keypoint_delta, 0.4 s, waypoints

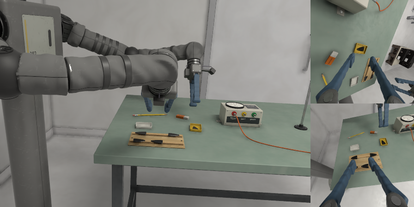R 23 253 808, 2 63 77, 100 0 -3, 42. L 193 305 1079, 2 85 -53, 4 -53 -85, 50. Camera 416, 1 29 96, 100 -5 0

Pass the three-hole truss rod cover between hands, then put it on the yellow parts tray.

done
